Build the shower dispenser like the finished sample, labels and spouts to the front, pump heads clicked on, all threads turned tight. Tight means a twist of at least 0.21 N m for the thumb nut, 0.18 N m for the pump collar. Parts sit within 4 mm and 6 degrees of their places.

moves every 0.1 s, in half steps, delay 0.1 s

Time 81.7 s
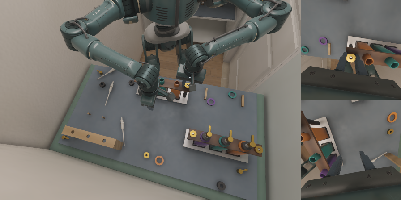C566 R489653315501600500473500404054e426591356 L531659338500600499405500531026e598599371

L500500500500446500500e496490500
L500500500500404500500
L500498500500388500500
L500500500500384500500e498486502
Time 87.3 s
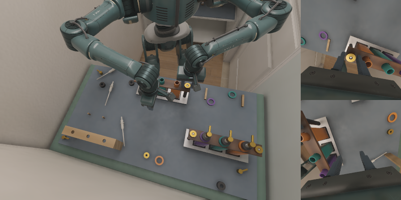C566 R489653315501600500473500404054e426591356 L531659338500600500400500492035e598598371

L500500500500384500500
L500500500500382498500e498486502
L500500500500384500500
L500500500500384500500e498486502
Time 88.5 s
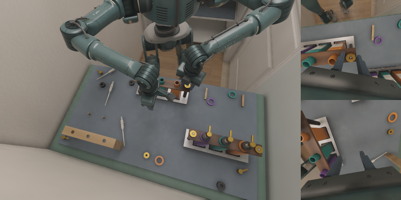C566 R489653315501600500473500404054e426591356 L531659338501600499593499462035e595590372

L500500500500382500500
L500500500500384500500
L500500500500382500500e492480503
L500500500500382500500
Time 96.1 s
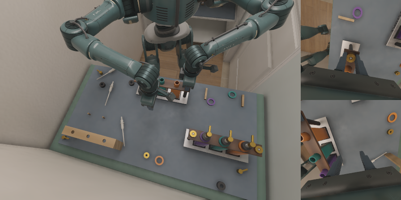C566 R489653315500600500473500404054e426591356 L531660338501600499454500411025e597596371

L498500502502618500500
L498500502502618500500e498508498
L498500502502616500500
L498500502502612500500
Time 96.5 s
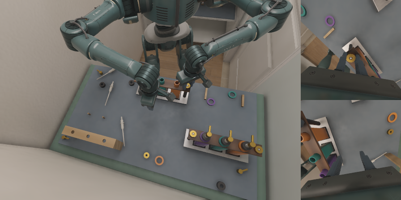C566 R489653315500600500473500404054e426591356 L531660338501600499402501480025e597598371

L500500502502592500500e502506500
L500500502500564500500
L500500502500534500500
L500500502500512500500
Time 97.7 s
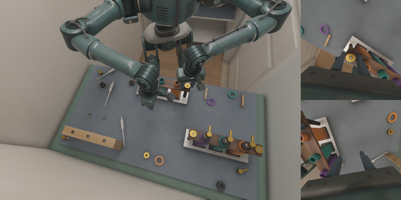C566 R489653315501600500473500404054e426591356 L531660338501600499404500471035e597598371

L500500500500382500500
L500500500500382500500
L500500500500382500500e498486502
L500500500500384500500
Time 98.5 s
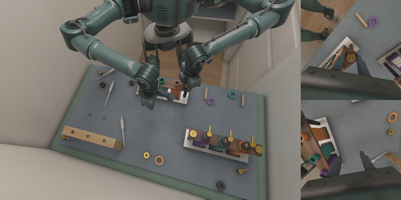C566 R489653315501600500473500404054e426591356 L531660338500600499550499413035e596593371

L500500500500384500500
L500498500500384500500
L500500500500384500500e496482504
L500500500500386500500
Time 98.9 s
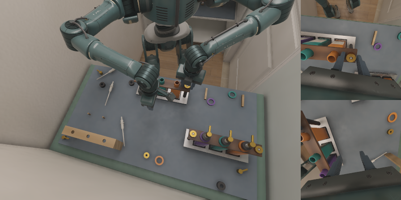C566 R489653315500600500473500404054e426591356 L531660338500600499599499484035e595589372

L500500500500396500500
L500500500500416500500e494484504
L500500500500454500500
L500500500500498500485
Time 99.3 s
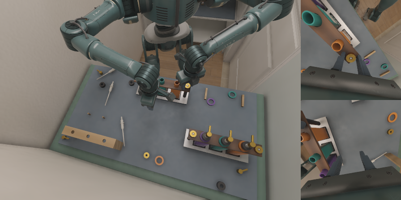C566 R489653315500600500473500404054e426591356 L531660338501600499590500543035e594586373

L500500500500552500500
L500500500500596500500
L500500500500614500500e506518496
L500500500502616500490
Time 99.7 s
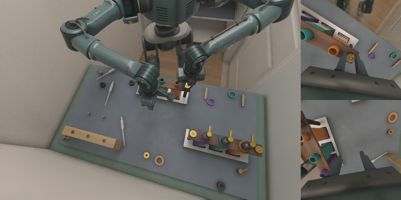C566 R489653315500600500473500404054e426591356 L531660338501600499599499484025e595589372

L500500500502618500490e506514498
L500500500500616500490
L498500500500616500500
L498500500500618500500e502512498
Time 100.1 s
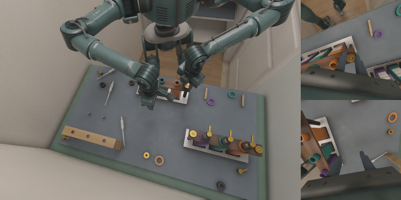C566 R489653315500600500473500404054e426591356 L531660338501600499550499414025e596593371

L498500500500620500500
L498500500502616500500e500510498
L498500500502614500500
L498500500502604500500
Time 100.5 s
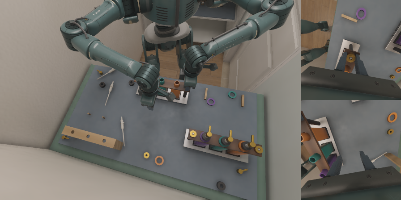C566 R489653315500600500473500404054e426591356 L531660338501600500466500406025e597596371

L498500500500568500500
L500500500
hold
hold
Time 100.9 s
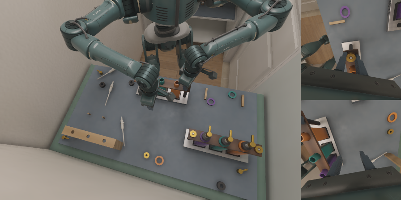C566 R489653315501600500473500404054e426591356 L531660338501600499441500419026e597597371

L500500500500504500510
hold
hold
hold
hold
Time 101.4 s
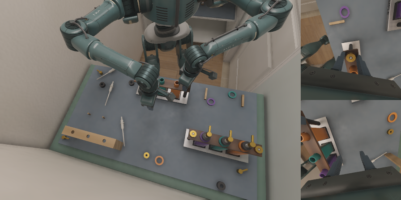C566 R489653315501600500473500404054e426591356 L531660338501600499440500420036e597597371

hold
R496510480498508494488 L502476500e502482504
R489520457495518488500 L508456501e507470509
R479532432493530481500 L540460503
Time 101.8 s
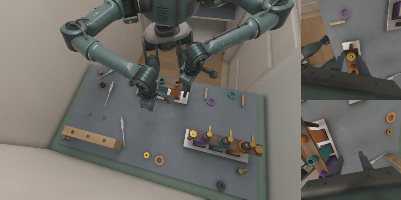C566 R488655311505600498467500406042e425593356 L532655338501600499440500420036e598594372

R475540410490538475500 L574476508
R474544398486542475500e490536499 L574490508
R472544396482544475500e496530498 L554500506
R468546393480544474500 L528502504
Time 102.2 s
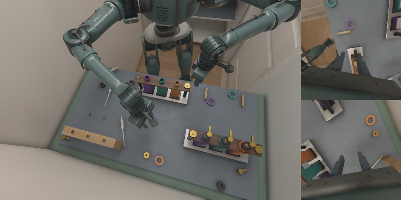C566 R482665290521597485440501420042e424600356 L546652340501600499440500420036e610593377

R468546393478544476500
R471550404475542480500
R476554418477538484500
R488552445485526489500
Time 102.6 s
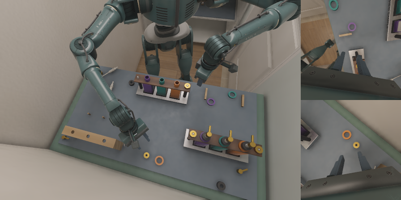C566 R475676269527589462418500442042e426610354 L547652340501600499440500420036e610593378

R502542474492512495500
R505524492
R502508498
hold
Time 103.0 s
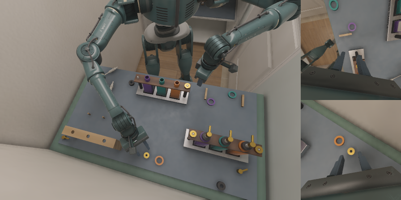C566 R475682266527587458415500447042e428613353 L547652340501600499440500420036e610593378

hold
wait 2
R505512492
R509526487
R511536483
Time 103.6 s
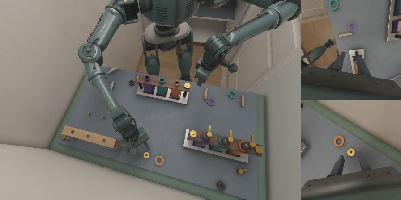C566 R476685264527587458415500447042e431615352 L547652340501600499440500420036e610593378

R511536483
R509528487
R505520490
R502510494
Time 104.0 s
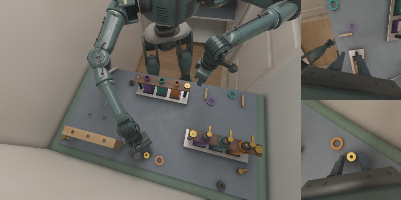C566 R478691261526587458415500447042e437620350 L547652340501600499440500420036e610593378

hold
R502500500
R500500502500500500479
hold
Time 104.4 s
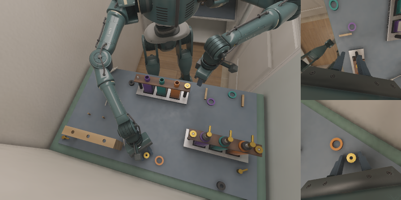C566 R478692261526587458415500447042e438621350 L547652340501600499440500420036e610593378

R500500500
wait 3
R500500500500500500493
hold
hold
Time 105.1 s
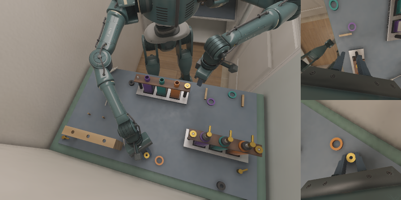C566 R478692261526587458415500447026e438621350 L547652340501600499440500420036e610593378

R500478500500496498504
R502454506500488498500
R499438536500468500500 L500500500
R496436572500448502500
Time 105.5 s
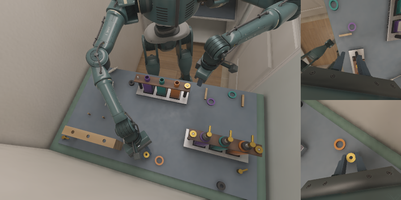C566 R479683264532587462422500437025e432617352 L547652340501600499440500420036e610593378

R495440594500438500500
R496446608500434498500
R495452612500432498500e431480543
R493452614500432500500
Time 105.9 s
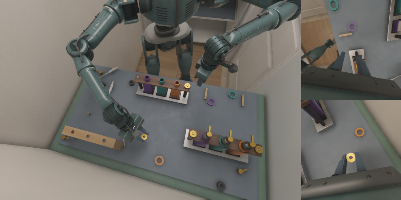C566 R477671286546586480461499408025e414611361 L547652340501600499440500420036e610593378

R493452614502432500500
R491454614502432500500
R489452614502432500500
R489452614502432500500
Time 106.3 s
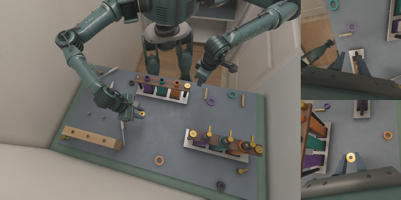C566 R476660311550587505510499401025e404609369 L547652340501600499440500420036e610593378

R487452613500432500500
R485452615500432500500e478480526
R485452613502432500500
R485454611502432500500
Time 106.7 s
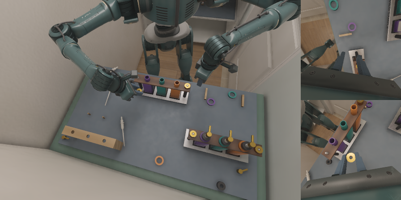C566 R473649336541587528558499419025e399605375 L547652340501600500440500420036e610593378

R486464603502434502500
R485476591502438502500
R490504555502458500500
R496528520502478500500
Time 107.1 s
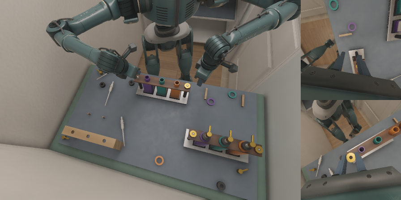C566 R470645354525587542586500450025e397605377 L547652340501600499440500420036e610593378

R498526504
R500510500
hold
hold
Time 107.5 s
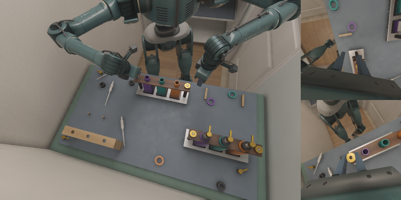C566 R470648355523587544588500453025e398606376 L547652340501600499440500420036e610593378

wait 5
R500516498
R500530498
R500534500
R500532500
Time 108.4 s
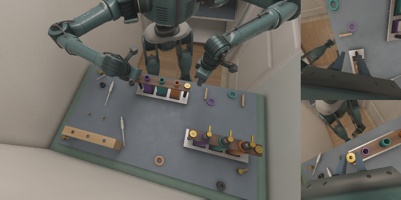C566 R470653355523587544588500453025e398608376 L547652340501600499440500420036e610593378

R500526500
R500518500
R500510500
hold
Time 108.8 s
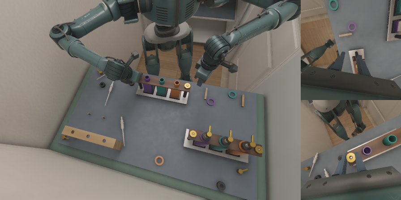C566 R470658355523587544588500453025e398609376 L547652340501600499440500420036e610593378

hold
hold
R500502500
R500504500
hold
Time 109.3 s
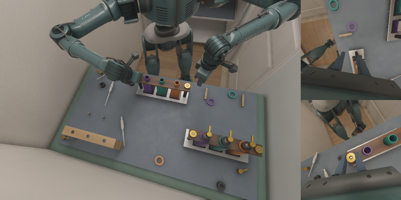C566 R470658355523587544588500453025e398609376 L547652340501600499440500420036e610593378

hold
R500502500500500498510
R500502500498500500500
R500500500490500505500
R500500500479500510500e500482504
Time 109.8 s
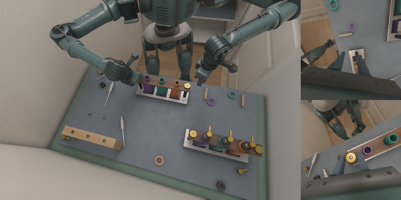C566 R470659355523588542588500453035e397609377 L547652340501600499440500420036e610593378

R500502498471500516500
R498504498464500519500
R498504498462500519500
R498502498465500517500
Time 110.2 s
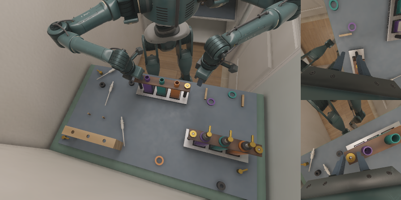C566 R470659354511597520588500453035e397605377 L547652340501600499440500420036e610593378

R498502498471500516500
R498502498479500512500
R500502498487500507500
hold
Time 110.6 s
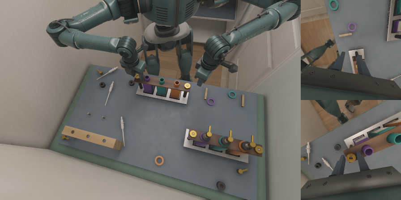C566 R470659354501600500588499453035e398604376 L547652340501600499440500420036e610593378

hold
hold
R500500500500498500500
R500500500500486500500
R500500500500446500500
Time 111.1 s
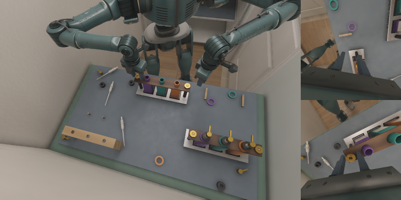C566 R470659354500600499589499455035e398604376 L547652340501600499440500420036e610593378

R500500500500406500500
R500500500500390500500
R500500500500398500500e500500500
R500502500500422500500
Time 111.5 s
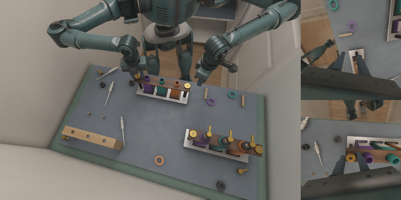C566 R470659354501600499598500521035e398605376 L547652340501600499440500420036e610593378

R500502500500450500500
hold
R500500500500508500485
R500500500502554500500
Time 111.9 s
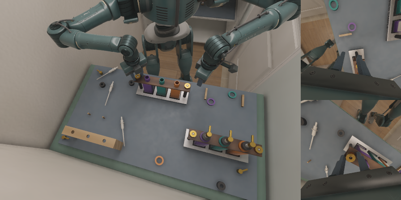C566 R470660354501600499587500550035e398605376 L547652340501600499440500420036e610593378

R500500500502596500500e500494500
R500500500500612500500
R500500500500616500500
R500500500500618500500
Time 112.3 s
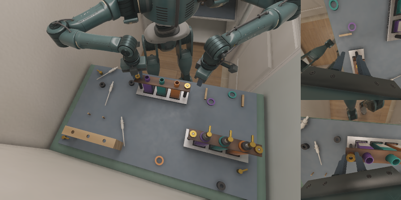C566 R470660354501600500598499482026e398605376 L547652340501600499440500420036e610593378

R500500500500618500494e498494502
R500500500500618500500
R500500500500618500500
R500500500500616500500
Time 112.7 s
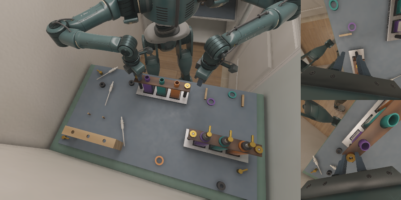C566 R470660354500600499547499412025e398605376 L547652340501600499440500420036e610593378

R500500500500618500500
R500500500500618500500e500496500
R500500500500616500500
R500500500500616500500
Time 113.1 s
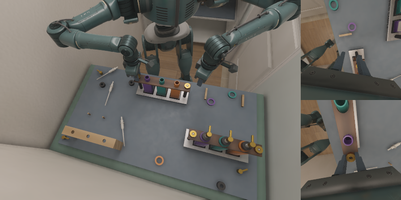C566 R470660354500600499460499408025e398604376 L547652340501600499440500420036e610593378

R500500500500618500500e500494500
R500500500500618500500
R500500500500618498500
R500500500500618498500
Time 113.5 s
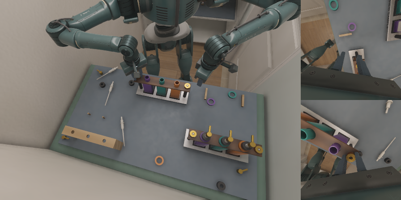C566 R470660354500600499404500474025e398604376 L547652340501600499440500420036e610593378

R500500500500616500500e500496500
R500500500500618500500
R500500500500612498500
R500500500500590498500
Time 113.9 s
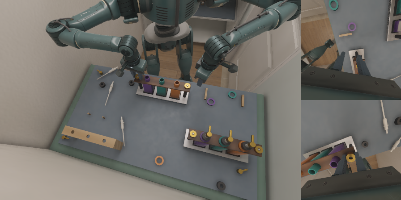C566 R470660354500600499418501558025e398604376 L547652340501600499440500420036e610593378

R500500500500564500500
R500500500500532500500
hold
hold
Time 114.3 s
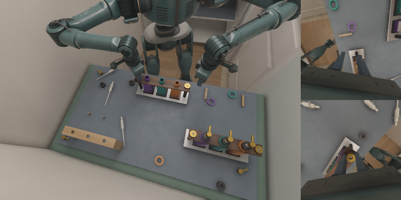C566 R470660354500600499447501585025e398604376 L547652340501600499440500420036e610593378

R500500500500498500510
R500500500500486500500e498492502
R500500500500446500500
R502500500500404500500
